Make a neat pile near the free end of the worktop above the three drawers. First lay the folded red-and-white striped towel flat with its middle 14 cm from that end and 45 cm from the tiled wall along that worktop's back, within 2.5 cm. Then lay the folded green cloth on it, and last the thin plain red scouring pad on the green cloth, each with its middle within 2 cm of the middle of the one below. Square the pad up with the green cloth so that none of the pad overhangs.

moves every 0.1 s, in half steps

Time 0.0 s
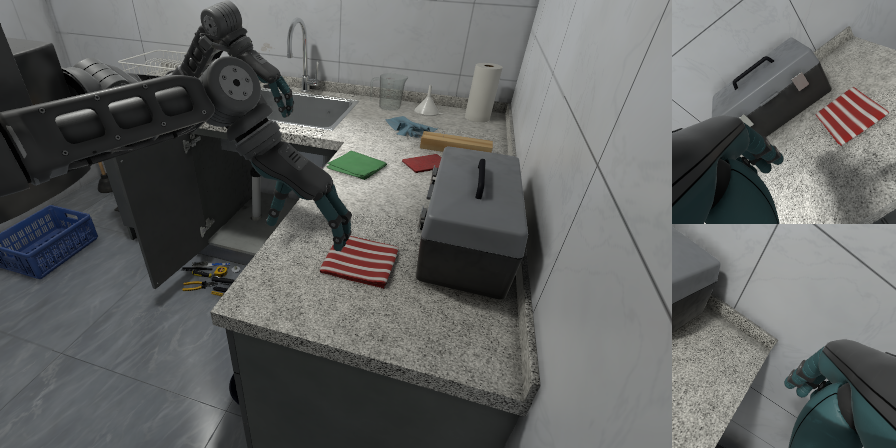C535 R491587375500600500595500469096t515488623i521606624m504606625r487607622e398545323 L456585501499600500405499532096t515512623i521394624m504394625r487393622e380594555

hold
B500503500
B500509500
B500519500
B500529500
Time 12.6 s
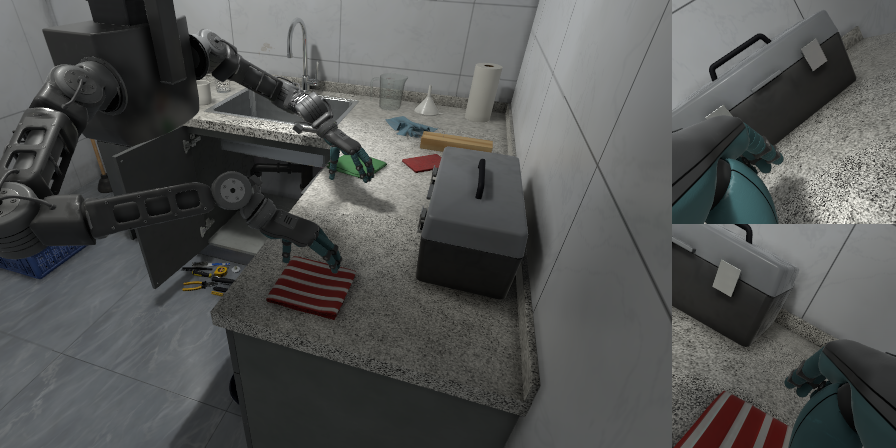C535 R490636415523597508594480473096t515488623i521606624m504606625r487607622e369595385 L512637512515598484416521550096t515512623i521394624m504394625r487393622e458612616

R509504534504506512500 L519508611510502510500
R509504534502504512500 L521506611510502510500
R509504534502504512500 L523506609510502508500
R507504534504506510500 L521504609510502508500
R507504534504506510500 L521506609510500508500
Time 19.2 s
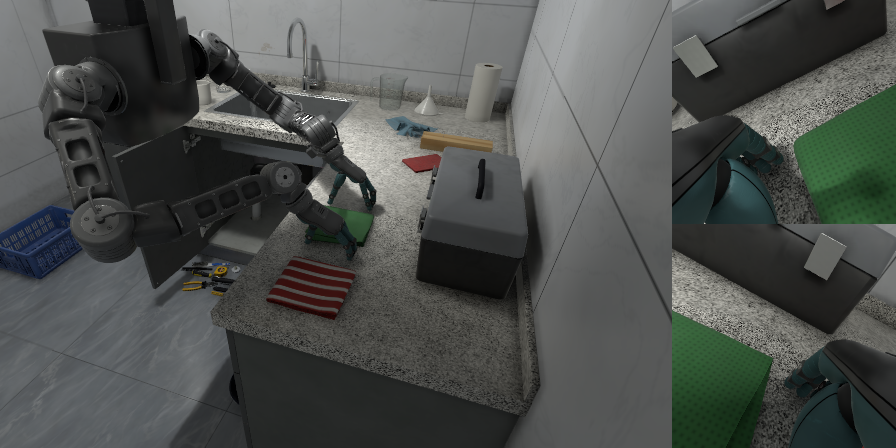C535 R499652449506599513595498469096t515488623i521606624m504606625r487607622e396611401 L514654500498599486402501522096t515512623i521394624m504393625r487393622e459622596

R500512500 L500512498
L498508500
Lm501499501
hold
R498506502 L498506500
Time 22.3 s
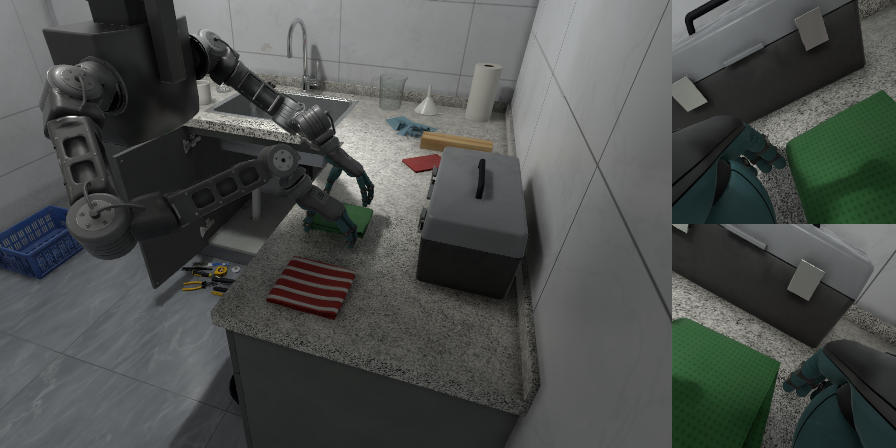C535 R499641445506599512595498468096t516488623i521601626m504607626r487607622e396607398 L510642486498599487402501522096t517510623i522401625m504394625r487393622e463619583

R476498423t503502500i501497500 L477498411t505499500i499495499
R476500419500502500500t504502500 L477498407t504499500i499494499e503490418
R477500417500502500500t504502501i501497501 L475496405500500500500e501484418
R477498417 L477498407t503499500i500498499
R477498417500502500500t505502500i501496501 L475498407500502498500
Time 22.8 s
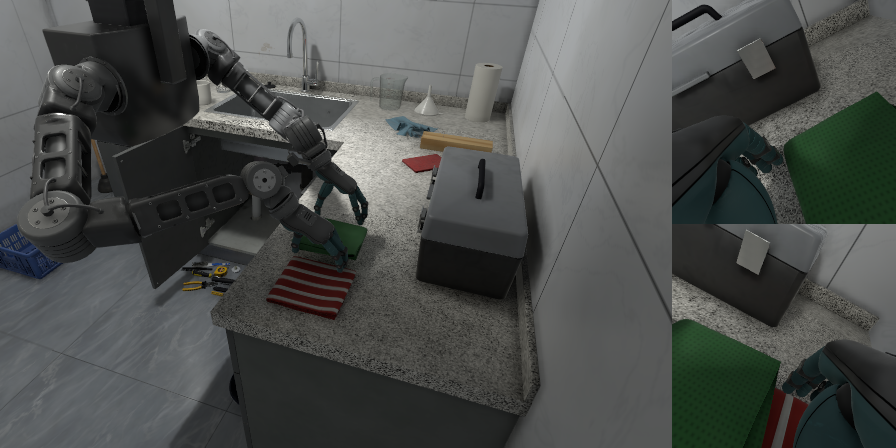C535 R493641424506599512594498467096t515490623i521599626m504607626r487607622e382601390 L505642463497599487403500524096t516509623i520395624m504394625r487393622e463617562

R475500417500502500500 L475498407t503500500
R477498417t504501500 L475498407498502500500i501497499e496462424
R478498421500502498500t505502501i500497501 L475498411e508444432
R480498425i500497501 L479496417i502495498e506438436
R484510441502502500500t503502500 L482508433498502500500e500452446
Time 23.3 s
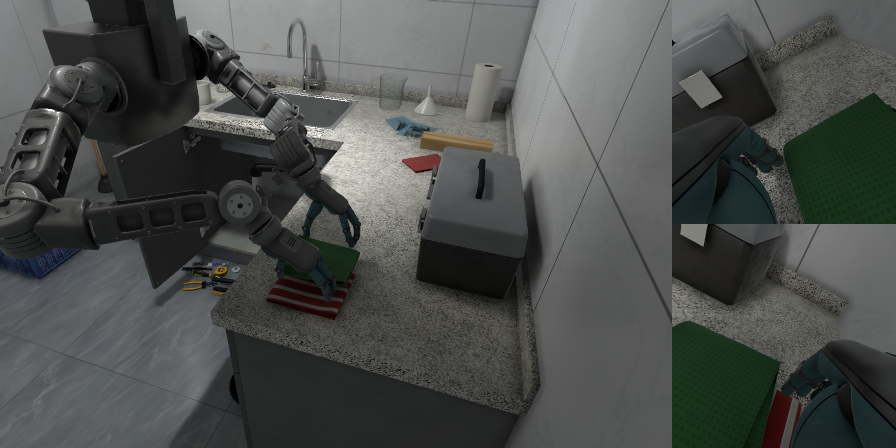C535 R487642402507599512594498466096t516490623i521596627m504607626r487607622e371595385 L499643441497599487403501525096t515509623i520396625m504394625r487393622e463606543

R487524458i500498500 L484524449i502495498e495466460
R493532480500502500500i500499500 L491532472t504500500e495482476
R498530496i501500500 L494528488e498492490
R500520502 L498518496i502495498
R502508504
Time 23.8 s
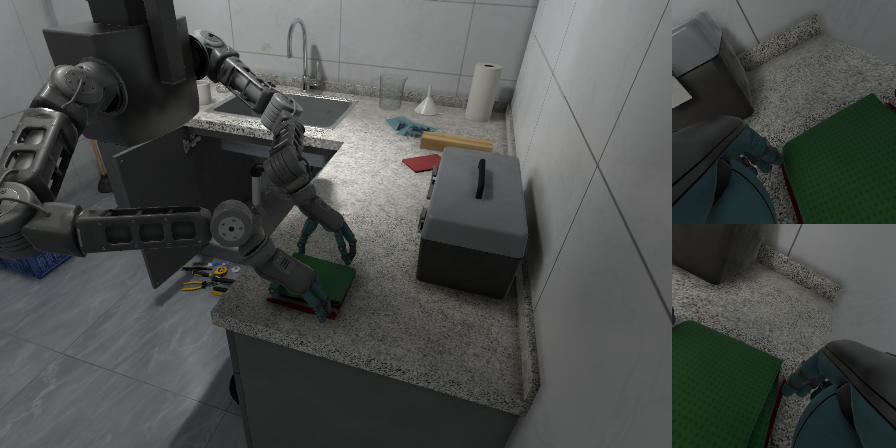C535 R485648396506599512594498465095t514492622i521596626m504607626r487607622e369595385 L498648434497599486403501526096t515508623i521395624m504394625r487393622e462601538

Ri501500500 L498504498500500500500
hold
Ri501500500 Li501495498
Ri501500500
hold
Ri501500500
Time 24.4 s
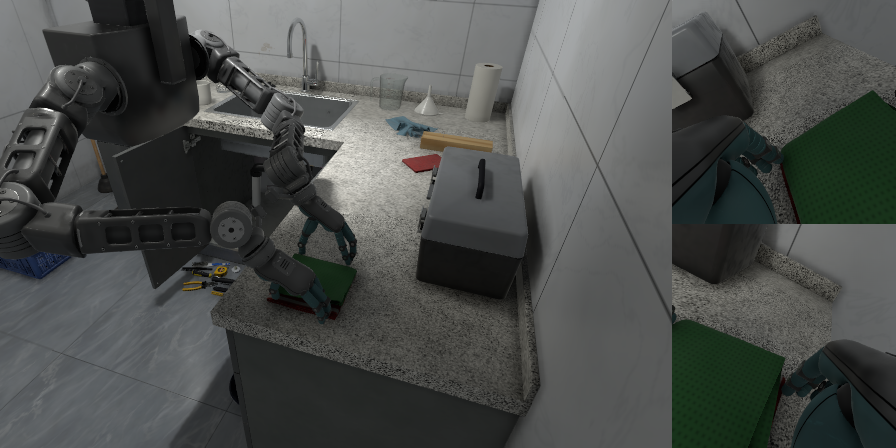C535 R485648395507599512593498465095t514492622i520597626m504607626r487607622e369595385 L498648434498599486403501526096t514508622i521393624m504394625r487393622e462601538

Li500496498
Ri501500500
Li501498499
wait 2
Ri501499500
L496506500i500498499
hold
Ri501498501
Ri501497501
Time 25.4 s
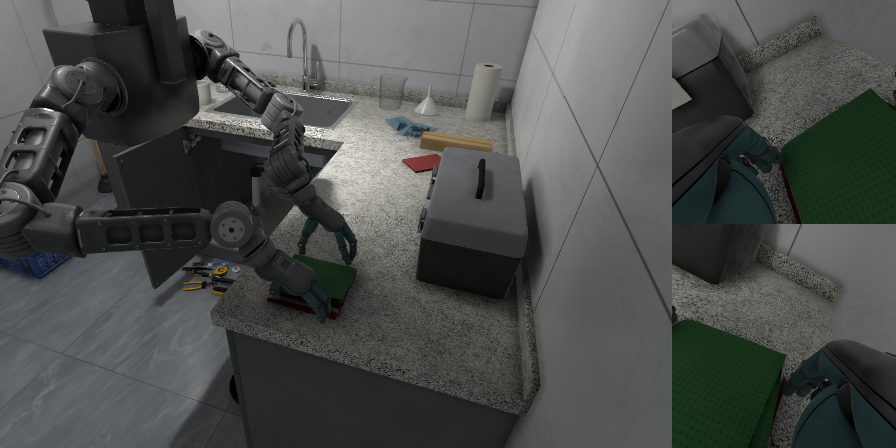C535 R485648396507599512594498465094t515492622i521597626m504607626r487607622e369595385 L498648434498599486404501526096t514508622i521394624m504394625r487393622e462601538

Rt504499500i501498501
Ri501499500
Ri501500500
Li500497498
hold
Ri501500500 Li500496498
hold
Ri500501500
hold
Li501495497
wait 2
R500498500 L498504504
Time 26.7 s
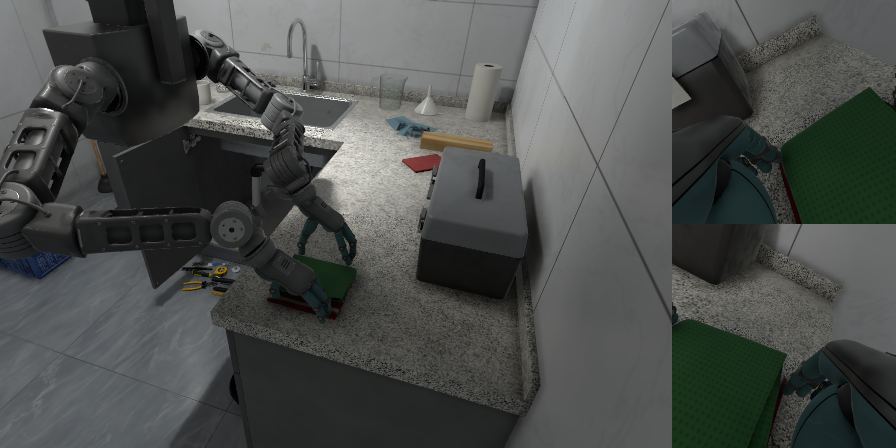C535 R485648396507599512594498465095t515492622i521598626m504607626r487607622e369595385 L497648434497599486404501526096t515509622i521393624m504394625r487393622e462601538

R494496484i500501500 L503502518e513496518
R489488468i500503499 L511494534e531482535
R487460464t499498501i500506499 L515462536t499502500i500499499e541460539
R491430474t497497501i500507498 L513432534t497503500i500501500e535462535
R488424488 L514428550502504500500
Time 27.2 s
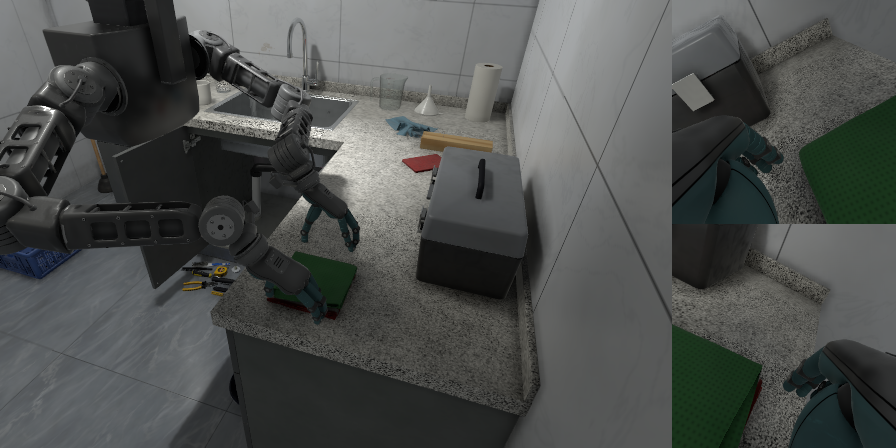C535 R483640390507599512593498465096t517489623i521603625m504607626r487607622e366590383 L500641441498599486403501526096t517510623i521395624m504394625r487393622e469596545

R484438502498500502500t498499500 L518446577504510500500t498502500
R481460517498498502500t499499500 L523468599504512500500i500497499
R481474525498498502500 L527484607504514500500e529498609
R479482525496498502500 L527494609504516500500e523496613
R479482525 L527494609504516498500e515492613
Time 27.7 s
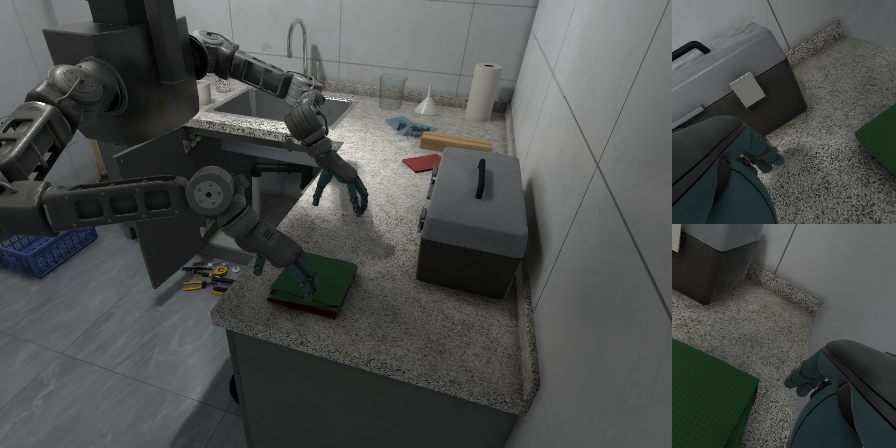C535 R478630393505599510594498466096t515488623i521606624m504607626r487607622e362586382 L505633466497599489407501537096t515512623i521396625m504394625r487393622e477594571

R479482525498500502500 L527494611504516498500
R479482525496500502500 L527494611504516500500
R479482525496498502500 L527496609504514500500
R479482525498498502500 L527494609504514498500
R479482525498498502500 L525494609504516498500e477478601
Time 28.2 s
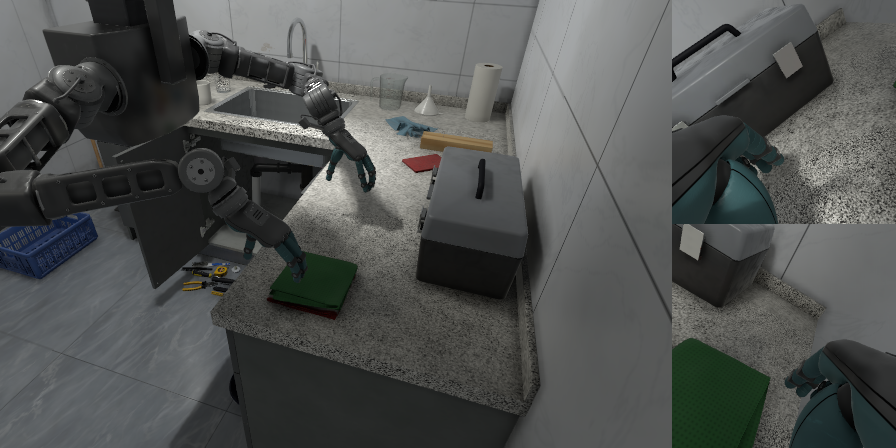C535 R472625400504600507594498466096t515488623i521606624m504607626r487607622e359583381 L512631495497600493413501549096t515512623i521395625m504394625r487393622e475592600

R479482525496498502500 L527494609504516500500e471474601
R481482527 L527494611504514500500e465474593
R479482525498500502500 L527494611504514498500e459474589
R479482525496500504500 L525494609504516498500
R479482525 L525496609504516498500
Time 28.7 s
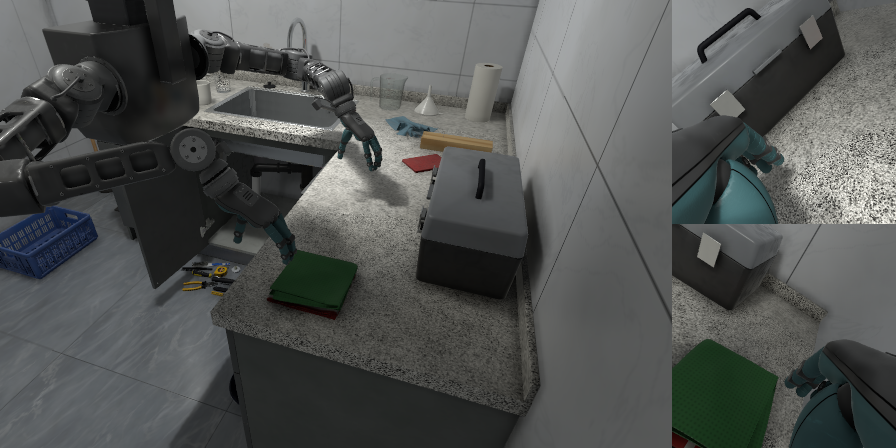C535 R467620407502600503594499467096t515488623i521606624m504607626r487607622e357580381 L518629524498600496421500561096t515512623i521395625m504394625r487393622e465585625

R481482527498498502500 L527494609504514498500
R479482525496498502500 L527492609504514498500
R479482525496498502500 L525494609504516498500
R481482523 L525496605504516498500
R485486520498498502500 L519496585502512498500
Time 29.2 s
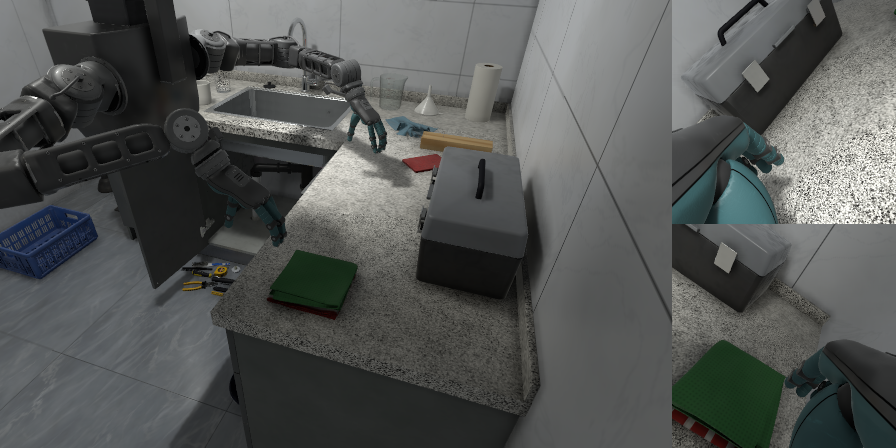C535 R461615413501600501595499468096t515488623i521606624m504607626r487607622e356578381 L525628553499600500430500572096t515512623i521395625m504394625r487393622e452579641

R490490514 L514496558502508500500
R494494506 L507498530502504500500
L504500510
hold
L500500500
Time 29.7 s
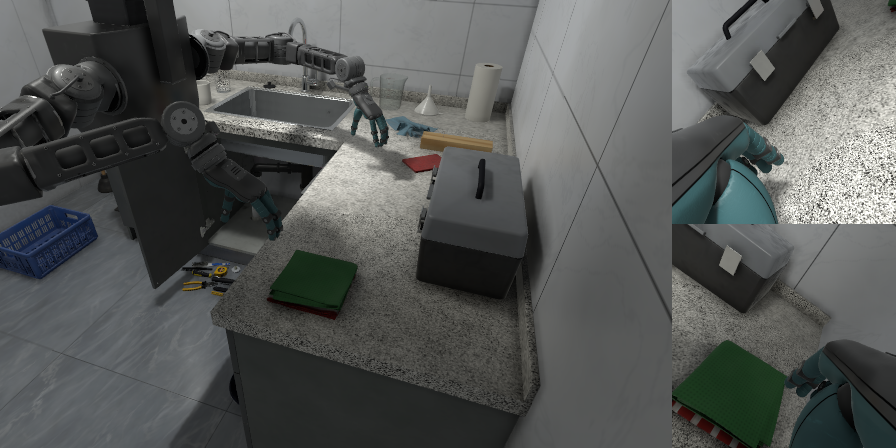C535 R460614415501600500595499469096t515488623i521606624m504607626r487607622e355577381 L527627562500600500433499574096t515512623i521395625m504394625r487393622e449577644

hold
Lt500501500i500497499m500499500
Lt500507497i500490495m499494497r500498499
Lt498514493i500483491m499486492r500491495
Lt500519488i500480486m500484489r500485490
Lt499517487i500483487m500485488r500483488
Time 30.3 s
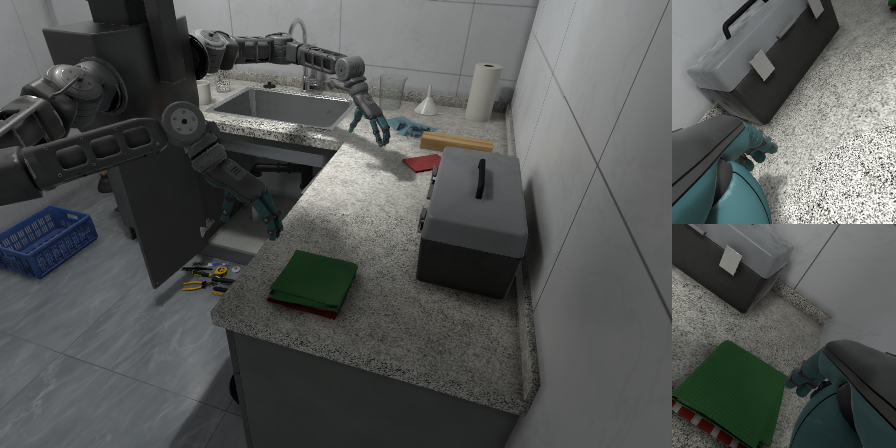C535 R460614415501600500595499469096t515488623i521606624m504607626r487607622e355577381 L527627562500600500433499574096t515529614i521378616m504380616r487382615e449577644

Li500489489
Lt501504495m500492494r500492494
Lt501502498r500494495
Lt501501499
Lt500501499 B500503497
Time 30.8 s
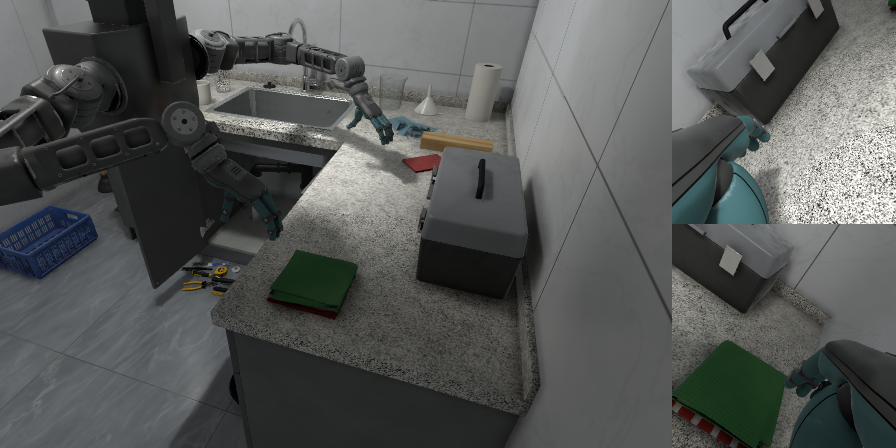C535 R460614415501600500595499469096t515488623i521606624m504607626r487607622e355577381 L527627561500600500433499574096t515536607i521370607m504370609r487370605e449577644

B500513489
B500527479
R502502506 B500540469
B498550460
B496558454
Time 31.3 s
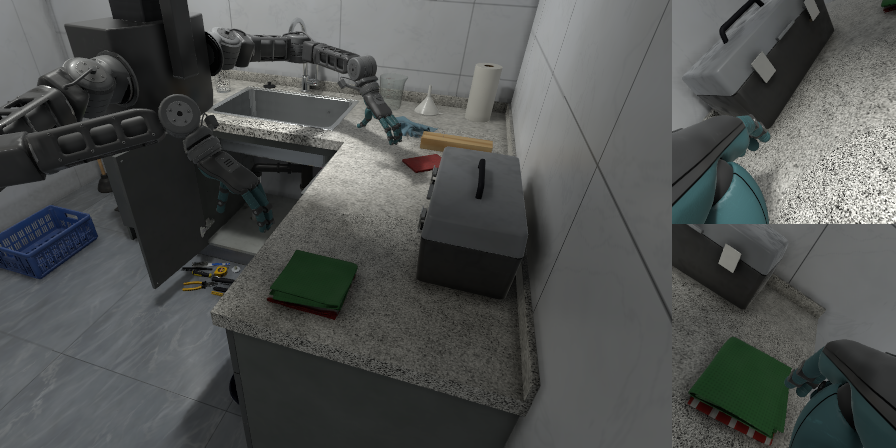C535 R454614424501600500591499459096t515488623i521606624m504607626r487607622e348577397 L536627563500600500441499581096t515536606i521370607m504370608r487369605e464577651

B494562450
B492563449
B490561451
B488556455
B488547461
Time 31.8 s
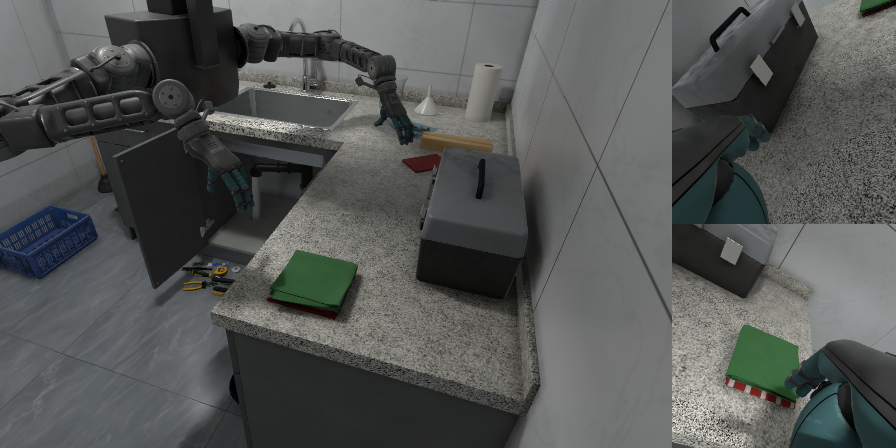C535 R442614443501600500583499444096t515488623i521606624m504607626r487607622e333577436 L547627565500600501456499590096t515536606i521370607m504370608r487369605e493577665

B490536470
B493523480
B496510491
hold
hold
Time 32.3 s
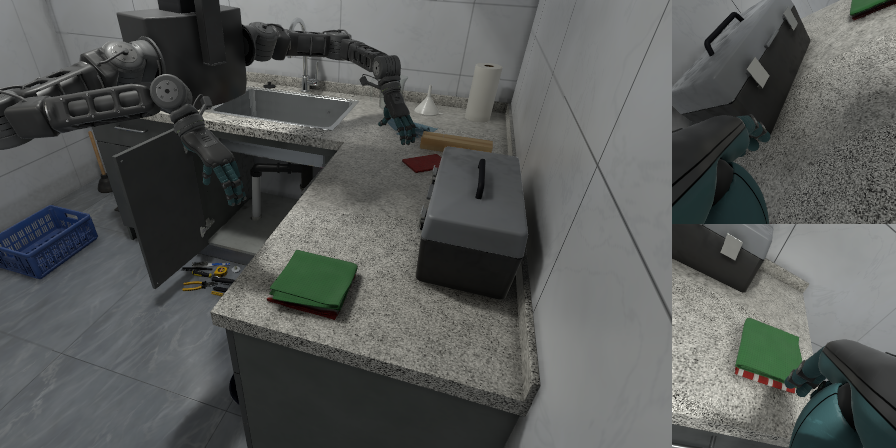C535 R438614449500600500580499440096t515488623i521606624m504607626r487607622e328577450 L549627566500600501461499592096t515536606i521370607m504370608r487369605e502577669

hold
hold
hold
hold
hold
L526508507
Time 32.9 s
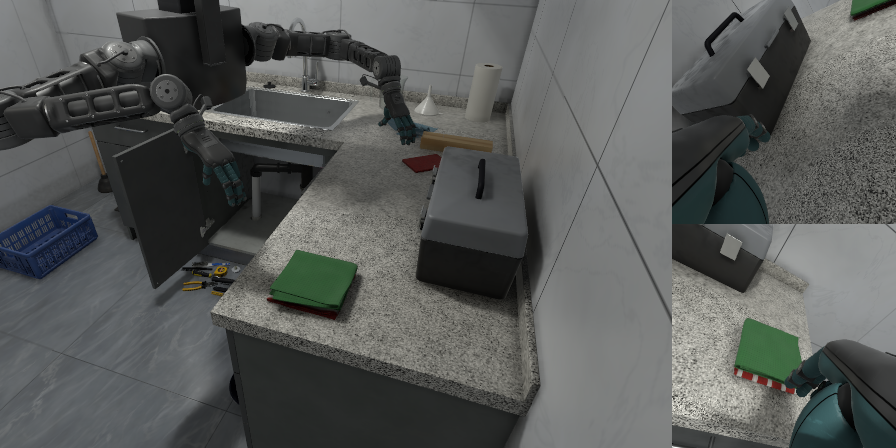C535 R438614449501600500580499440096t515488623i521606624m504607626r487607622e328577450 L549627566500600501461499592096t515536606i521370607m504370608r487369605e502577669

L556516516
L583524523
L597528527500502500500
L603532529
L601530529
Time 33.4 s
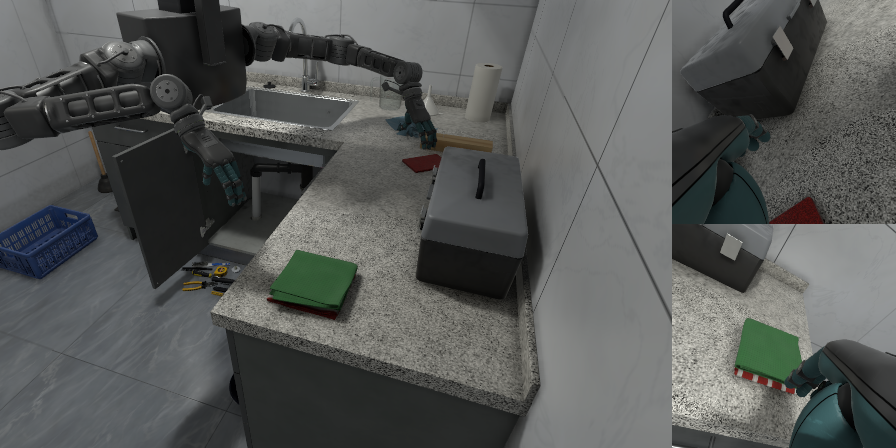C535 R438614449501600500580499440096t515488623i521606624m504607626r487607622e328577450 L570633572499600500462499592096t515536606i521370607m504370608r487369605e505581662

L581524525498502498500
L555516518
L528510509
L510504502
hold
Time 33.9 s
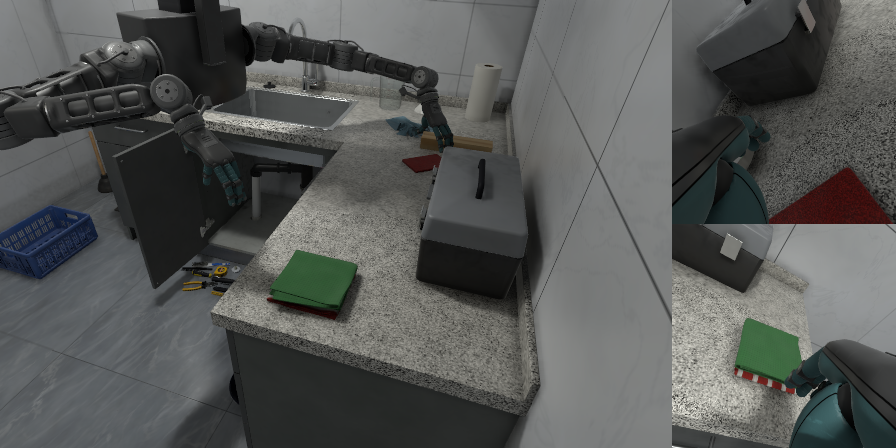C535 R438614449501600500580499440096t515488623i521606624m504607626r487607622e328577450 L583637576500600499463500593096t515536606i521370607m504370608r487369605e508584656

hold
L502518504t500496504i500507505m500506505r500506505
L504538506502498500500t500488510i500513510m500512510r500512510
R498500500 L506554506i500512510m500512510r500512510
L506558504t500490507i500510507r500508506
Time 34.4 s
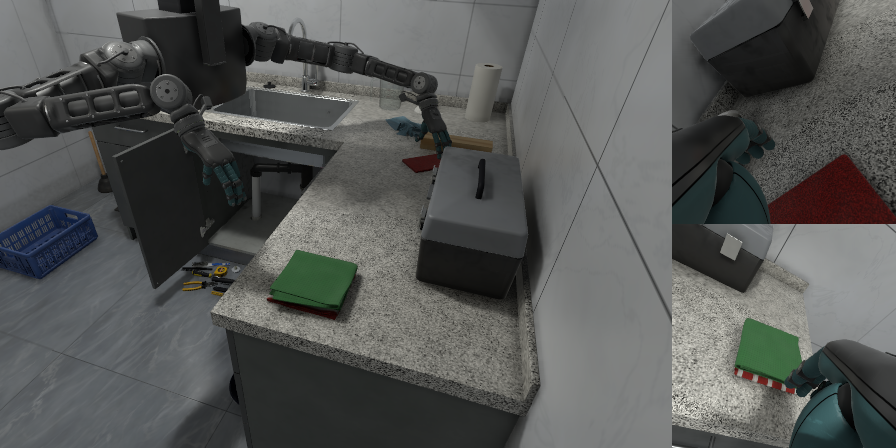C535 R438614449501600500580499440096t515488623i521606624m504607626r487607622e328577450 L584644577500600501462500592096t515527614i521381616m504380617r487379613e508586655

L504556504t500494504m500505504r500506503e500512492
L500548502i500502501m500502500r500503502
L500534502t500495501i500508503m500506501
L500524500t500503498i500500501m500501501
Lt500500499i500499500m500500501
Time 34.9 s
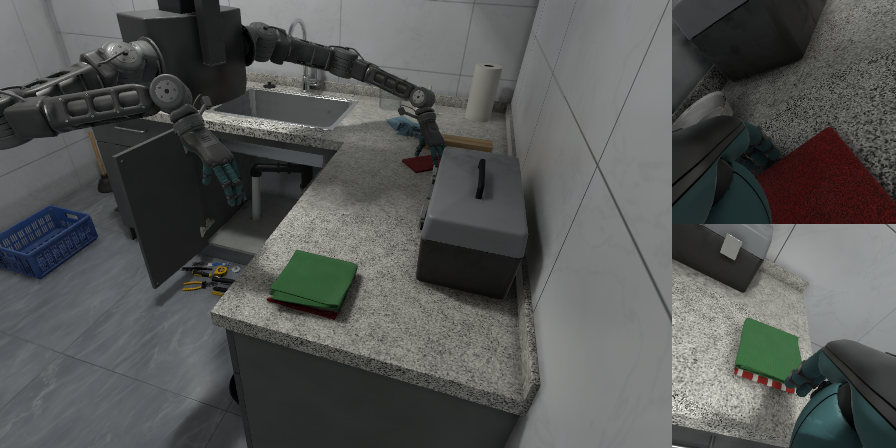C535 R438614449500600500580499440096t515488623i521606624m504607626r487607622e328577450 L584655577500600500462500592096t515520618i521389620m504387620r487384617e508589653

L500508500t500491503i500503501m500502501
Lt500476507i500513504m499507502
Lt501476506i499514504
L496506500t500486504i500505502m499505502r500507504
L496504500t500495502i500501502m500505504r500510505
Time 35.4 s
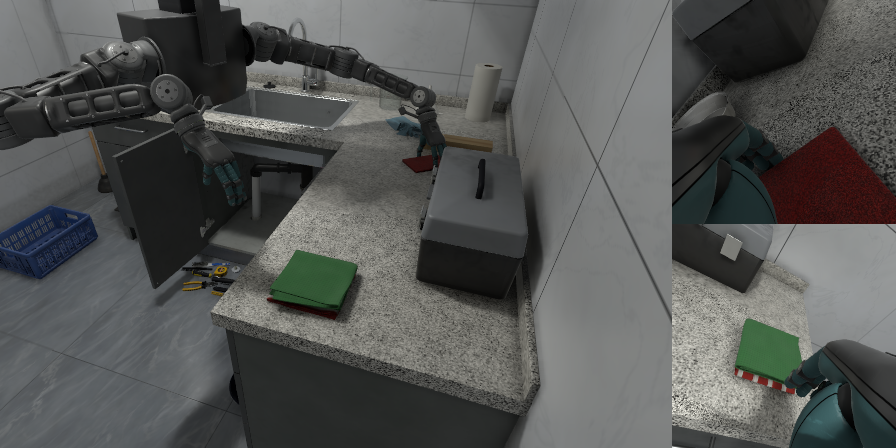C535 R438614449501600500580499440096t515488623i521606624m504607626r487607622e328577450 L585654578501600501462500592096t515510622i521397623m504391622r487386618e508589653

L496502500t500494502i500503502m500505503r500512504
L496500500i500505503
L496500500
Lt501495502i500506503m501504502r500503500
Li500507502m501504501
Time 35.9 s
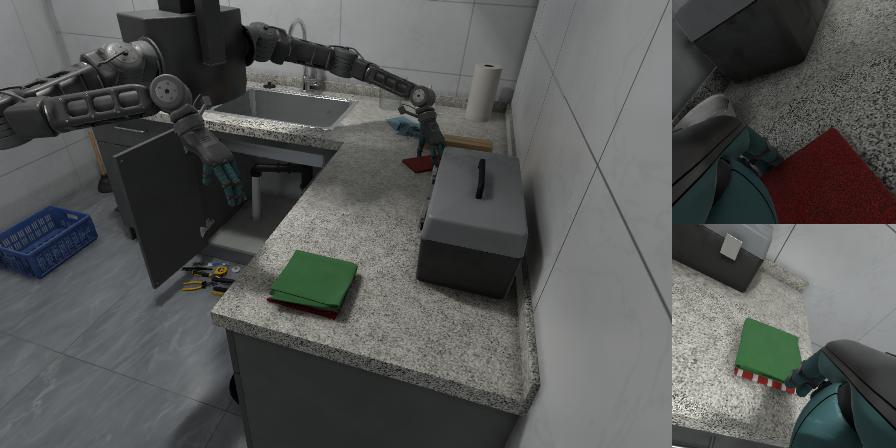C535 R438614449501600500580499440096t515488623i521606624m504607626r487607622e328577450 L584653577501600500462500592096t515507623i521397625m504395625r487397621e508589653

Lt500494502m500503501
L498502502i500504501m500501500r500502501
L498500502t500490503i500505501m500505500r500502501
L498496502t500488503i500508501
L500486500t500489503i500507501m500506501
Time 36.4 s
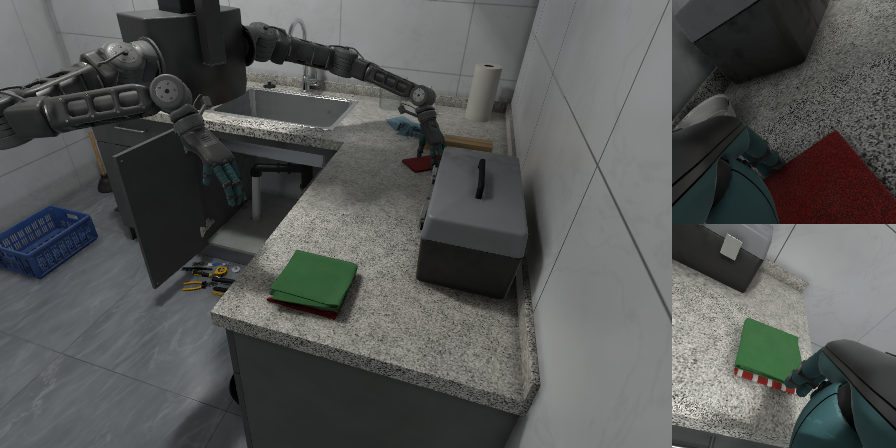C535 R438614449501600500580499440096t515488623i521606624m504607626r487607622e328577450 L584653577500600500462500592091t515507625i521401626m504400625r488400622e508589654

L500474500i500505500m500504500
L500456500t501489502i500503500
L500446502m500501500r500499500
L502450500
L500462500
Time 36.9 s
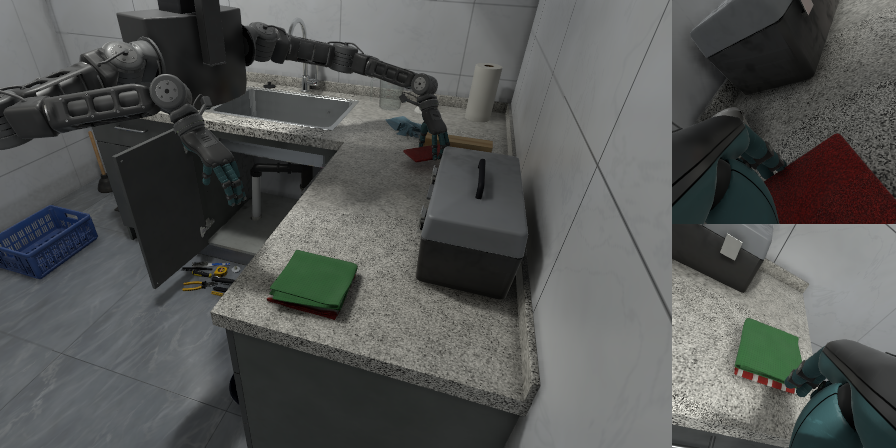C535 R438614449501600500580499440096t515488623i521606624m504607626r487607622e328577450 L584642577500600500462500592087t515505625i521403627m504402626r488400622e508586655

L500478500
hold
Li499503500m500502500
hold
hold
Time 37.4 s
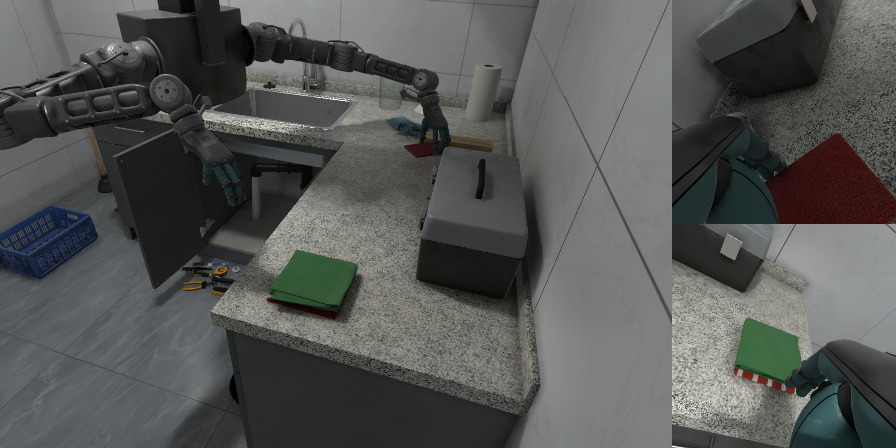C535 R438614449501600500580499440096t515488623i521606624m504607626r487607622e328577450 L584640577500600500462500592084t515504625i520405627m504404626r488400622e508585656

hold
L485500484500492500500
L467498463500482500500
L450498444500472500500
L442496434500466500500t500492501i501501499
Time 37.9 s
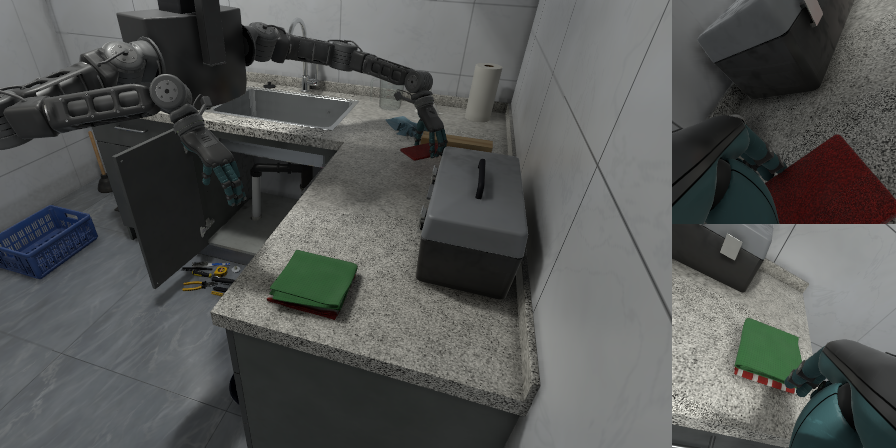C535 R438614449500600500580499440096t515488623i521606624m504607626r487607622e328577450 L578639571500600501451499587083t515503625i520406627m504404626r488400622e507584657

L436496430498464500500i501501499e504494494
L436496428498462500500i501501499e506496486
L436496428498462502500i500502499
L436496428498462502500i500502499
L436494430500462500500t501494501i499502499
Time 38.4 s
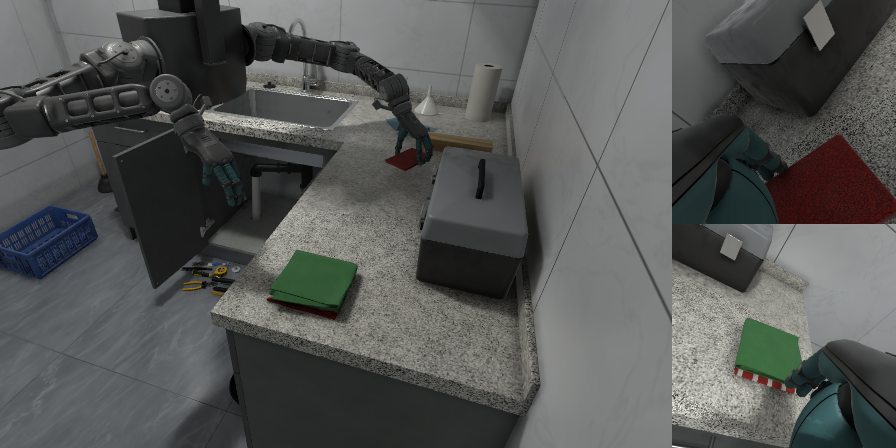C535 R438614449500600500580499440096t515488623i521606624m504607626r487607622e328577450 L562639552500600500425500566081t515501626i521406627m504404626r488400622e509585652

L436496430500464500500i500501499
L436496428498464500500i500501499
L436496428498462502500i500501499
L436496430500462502500i500501499e511516414
L436496430500464500500i500500499e507514406
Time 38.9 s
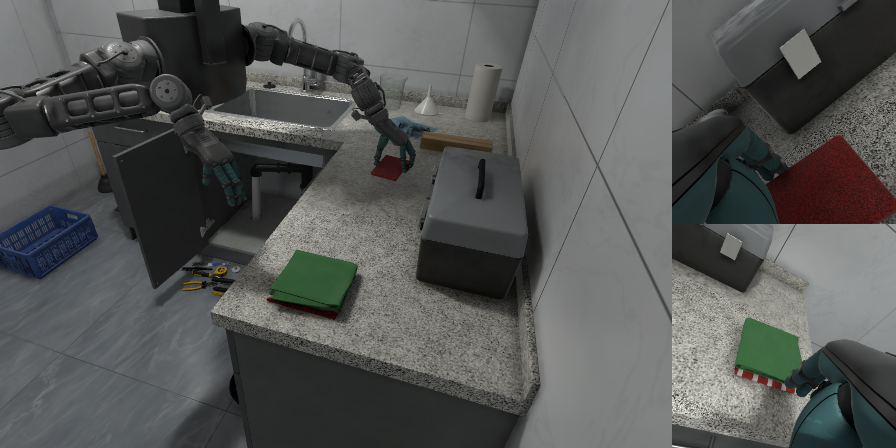C535 R438614449500600500580500440096t515488623i521606624m504607626r487607622e328577450 L545638533499600500407500537080t515501626i521407628m504404626r488400622e513591633

L438496430500464500500i500500499e501514402
L440498434500466500500i500500499
L452496446500472500500i500500499
L467498463500480500500i500500499
L483500481i500500499
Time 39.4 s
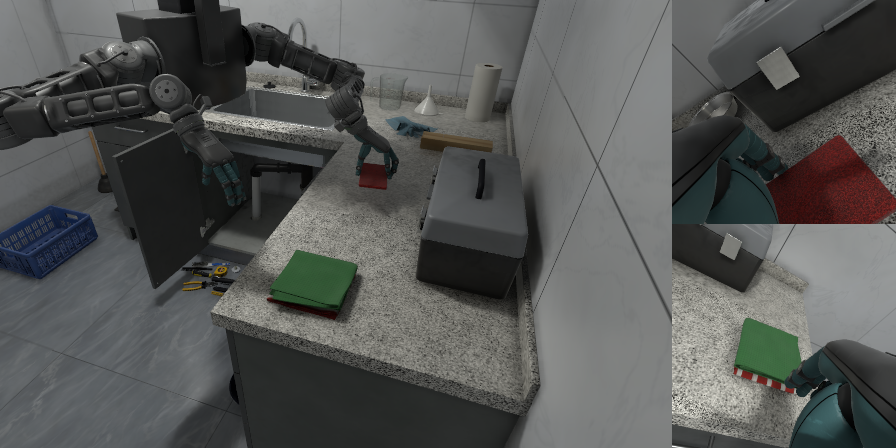C535 R438614449500600500580499440096t515488623i521606624m504607626r487607622e328577450 L531637518500600500401500511079t515500626i521407628m504404626r488400622e511594612

Li500500499
Li500500499
Li500500499
Li500500499
Li500500499
R502500500 L502500500i500500499 B502497499
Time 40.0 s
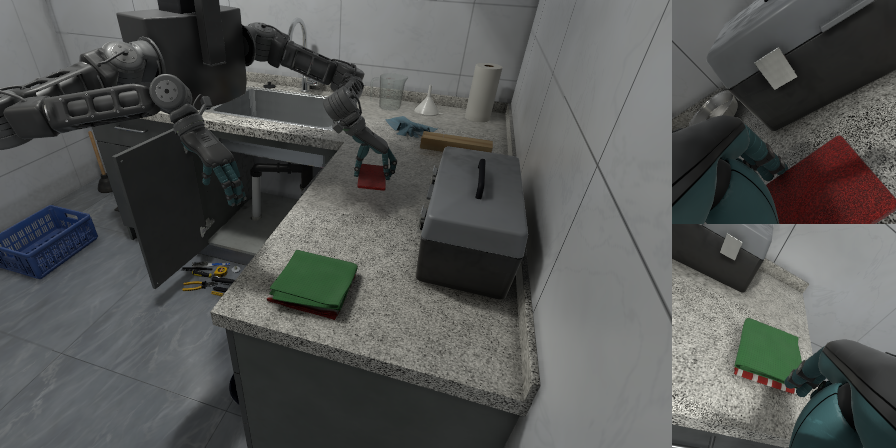C535 R438614449501600500580499440096t515488623i521606624m504607626r487607622e328577450 L531637517500600500400500510079t515500626i521408628m504404626r488400622e511594611

Li500500499 B504490496
Lt500494501i500499499 B507479492
Li500499499 B512467488
Li500499499 B516457484
L500498494500498500500t500495501i500500499 B519449481
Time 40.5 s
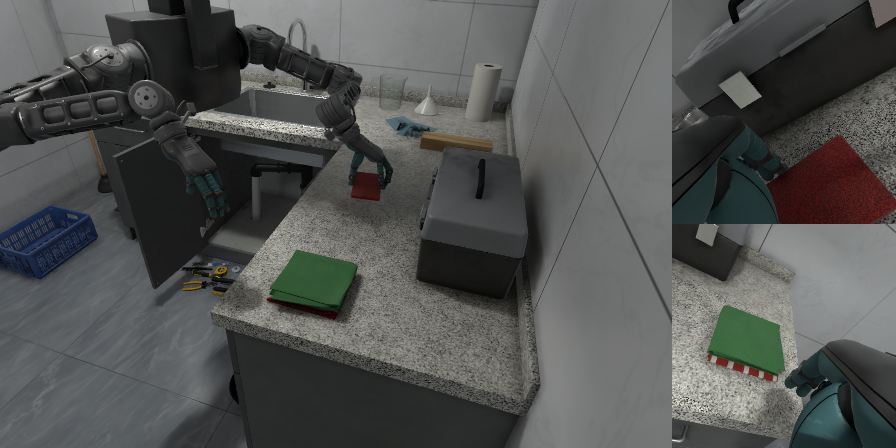C535 R430614435501600500578499437096t515488623i521606624m504607626r487607622e320578439 L525637499500600500401500513078t515499626i521408628m504404626r488400622e508594594

Li500500499 B522444479
Li500500499 B525440477
Li500499499 B526439476
Li500499499 B527439476
Li500499499 B527442478
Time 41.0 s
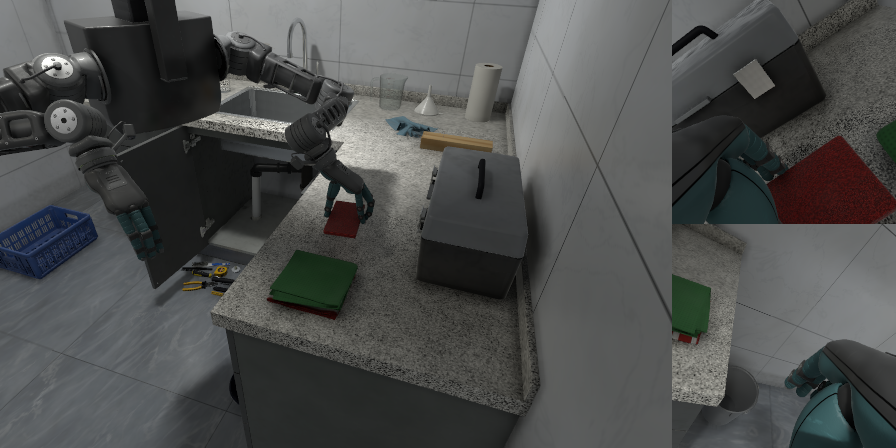C535 R408614399501600500572499431096t515488623i521606624m504607626r487607622e299578413 L508637455500600500402500521078t515499626i521408628m504404626r488400622e499594550

Li500500499 B526448480
Li500500499 B523455482
Li500499499 B520463485
Li500499499 B515472488
Li500499499 B509482493
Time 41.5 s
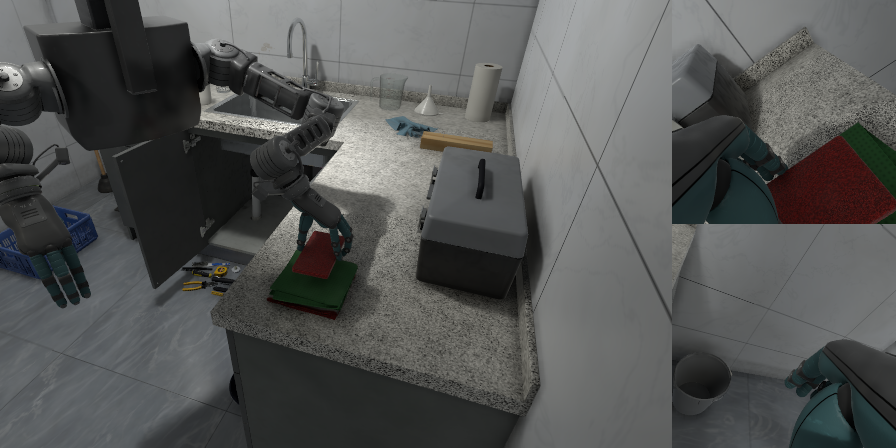C535 R391613372501600500568499427096t515488623i521606624m504607626r487607622e284578394 L495637422500600500404500527078t515499626i521408628m504404626r488400622e492594518

Li500499499
Li500499499
Li500499499
Li500499499
Li500499499
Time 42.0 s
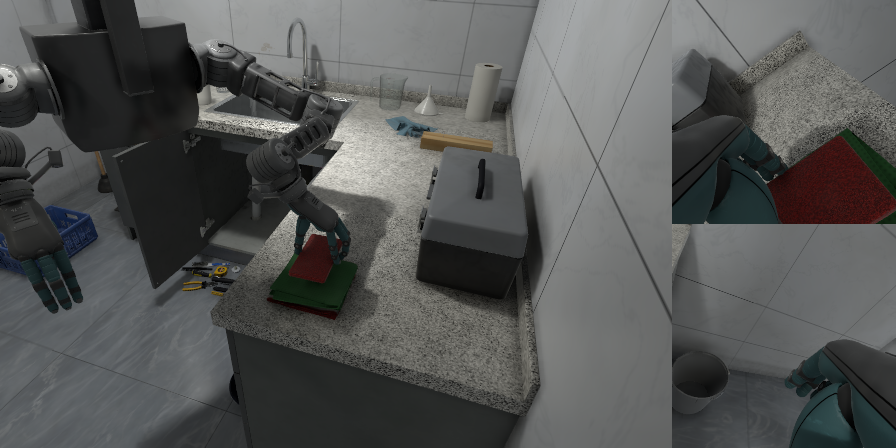C535 R390614371500600500568500426096t515488623i521606624m504607626r487607622e283578392 L494637421500600500404500527078t515499626i521408628m504404626r488400622e492594516

Li500499499
Li500499499
Li500499499
Li500499499
Li500499499
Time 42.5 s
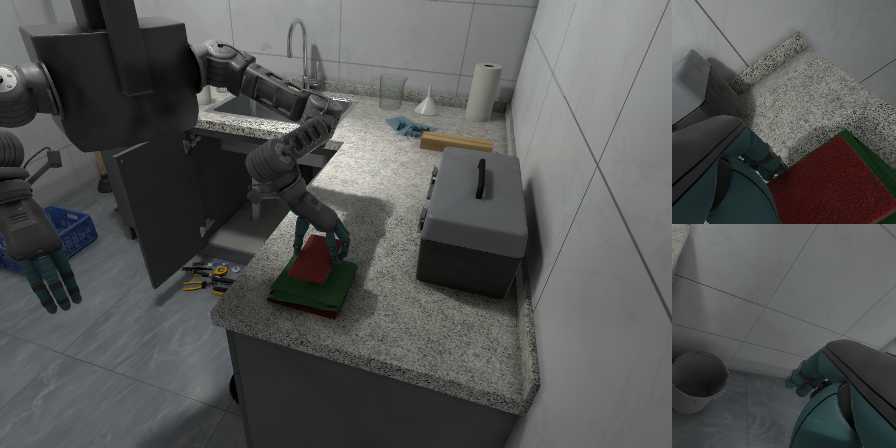C535 R390614371500600500568499426096t515488623i521606624m504607626r487607622e282578392 L494637421500600500404500527078t515499626i521408628m504404626r488400622e492594516

Li500499499
L500506494i500499499
L499516482i500499499
L497524476i500499499
L497528480i500499499
L498526490i500499499
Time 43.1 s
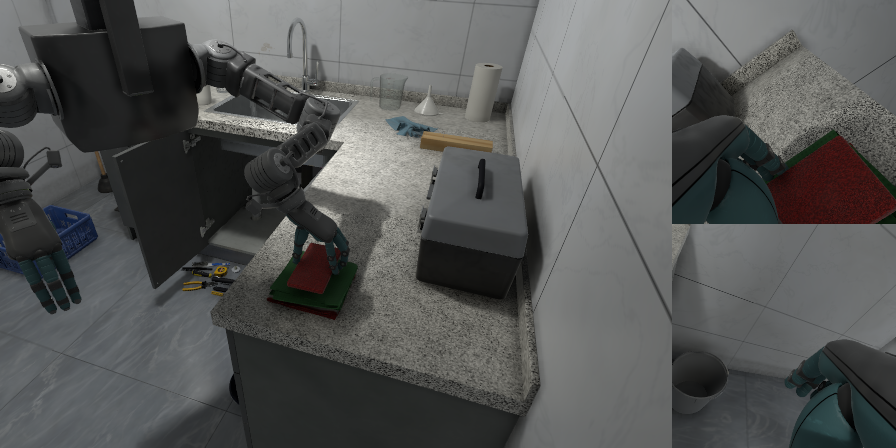C535 R390614371500600500567499426096t515488623i521606624m504607626r487607622e282578392 L493641417500600500404500527078t515499626i521408628m504404626r488400622e490596513

L498522496i500499499
L498514500i500499499
L500506500i500499499
Li500499499
L500502500i500499499
Li500499499
Li500499499
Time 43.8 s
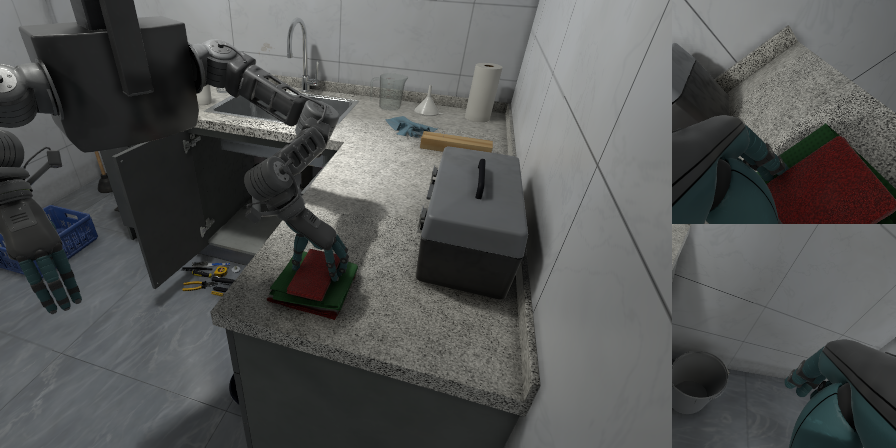C535 R390614371500600500568499426096t515488623i521606624m504607626r487607622e282578392 L493644416500600500404500527078t515499626i521408628m504404626r488400622e489597512

Lt501497500
Lt500499500
Lt500501500m500499500r500499500
Lt500503500i500496499m500496500r500496500
Lt500504499i500493498m500494500r500494499
Lt500516494i500480492m500485496r500490496
